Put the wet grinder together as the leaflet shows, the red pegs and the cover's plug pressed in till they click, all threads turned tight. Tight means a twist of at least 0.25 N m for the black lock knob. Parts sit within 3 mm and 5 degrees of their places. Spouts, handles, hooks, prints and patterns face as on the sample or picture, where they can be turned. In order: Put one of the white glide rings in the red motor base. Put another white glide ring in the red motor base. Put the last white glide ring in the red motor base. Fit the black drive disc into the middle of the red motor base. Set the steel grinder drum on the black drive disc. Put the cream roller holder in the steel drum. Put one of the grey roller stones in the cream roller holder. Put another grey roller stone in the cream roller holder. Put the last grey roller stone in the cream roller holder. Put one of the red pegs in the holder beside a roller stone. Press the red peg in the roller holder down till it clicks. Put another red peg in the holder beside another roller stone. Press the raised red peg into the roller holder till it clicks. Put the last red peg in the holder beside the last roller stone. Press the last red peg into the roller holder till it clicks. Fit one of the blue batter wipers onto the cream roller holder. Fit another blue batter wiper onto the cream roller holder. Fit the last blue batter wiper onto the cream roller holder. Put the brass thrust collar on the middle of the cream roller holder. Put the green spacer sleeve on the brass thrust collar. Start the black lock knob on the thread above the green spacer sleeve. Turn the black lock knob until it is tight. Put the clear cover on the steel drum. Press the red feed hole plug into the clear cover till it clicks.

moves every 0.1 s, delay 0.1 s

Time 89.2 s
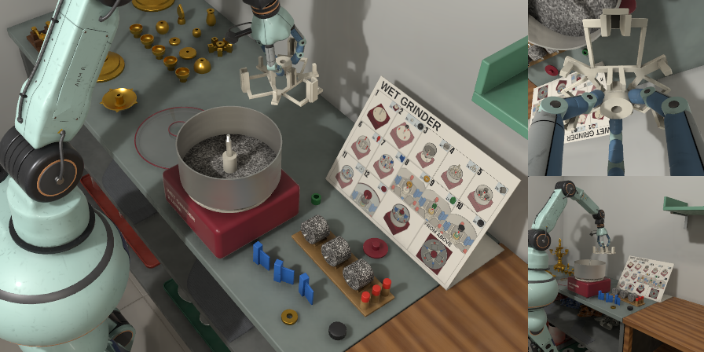C547 R507757573524597506528487595034t500475645i523513646m479512646e433664518

R467496462500505500500
R467505462500504500500
R467512463499503501500
R468516465499503501500
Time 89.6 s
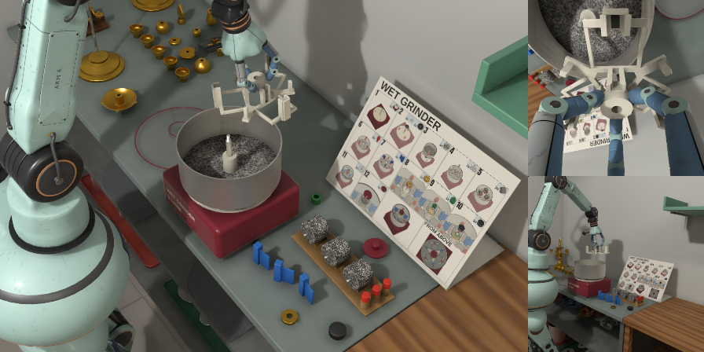C547 R492757557525597505534487593034t500475645i523513646m479512646e419655505

R471516468499504500500
R475515472499503500500
R482511480500502501500
R489506488
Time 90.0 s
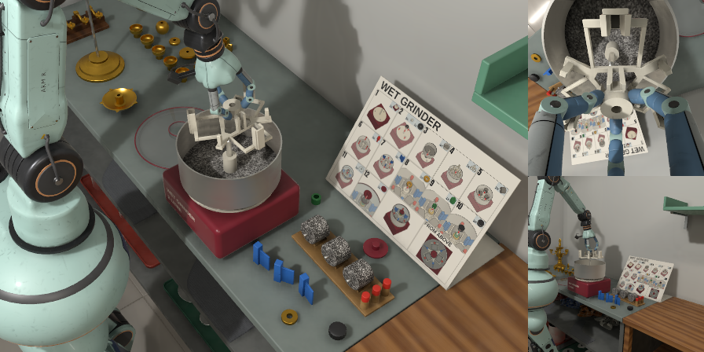C547 R480763544525597503538487592034t500475645i523512646m479512646e410651497

R495502494
hold
hold
hold
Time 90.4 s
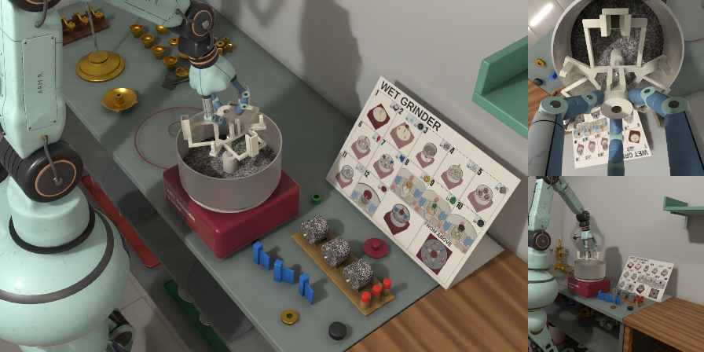C547 R478764541524597503538487592034t500475645i523513646m479512646e408651496

R501509501500501501500
R501518501500501502500
R501523501
R501523501500500502500
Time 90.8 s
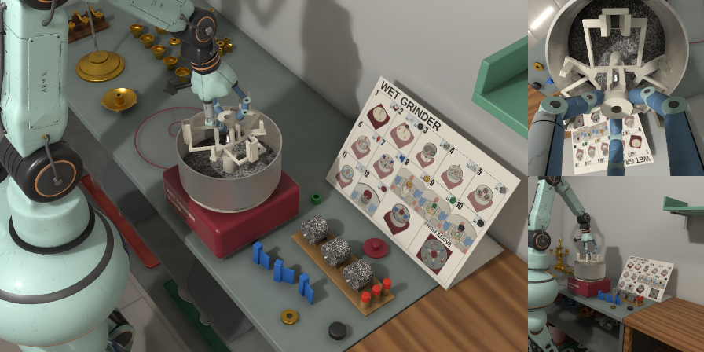C547 R479770542522597503539488591034t500475645i523513646m479512646e411652498

R500519501
R500515500501501501500
R500511500
R500510500t500519491m524487487
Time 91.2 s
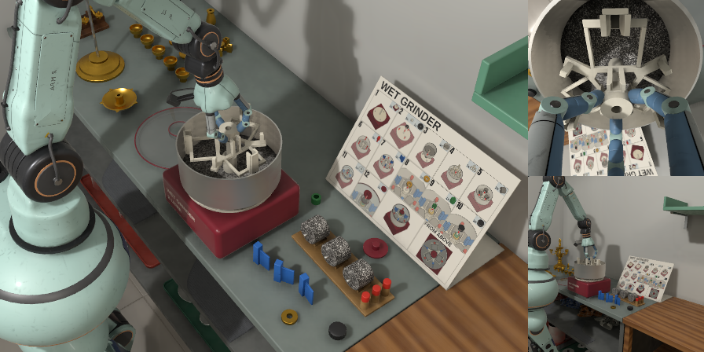C547 R479778542521598503540488591034t500475645i523512646m479512646e417653502

R500510500
R500510500
R500514500
R500519500
